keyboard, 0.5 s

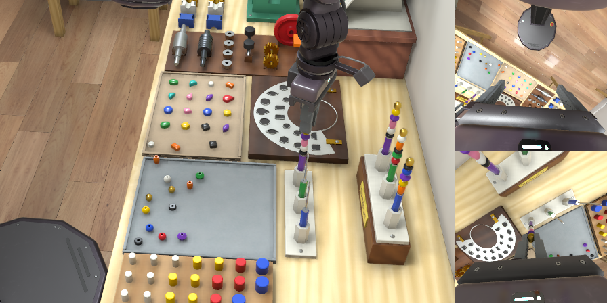R 164 754 869, 0 100 0, -46 0 -89, 12. L -278 509 1105, 0 100 0, -42 0 91, 110. Base. Camera 922, 1 69 72, 100 -2 0

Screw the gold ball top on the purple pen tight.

R> e59 x5
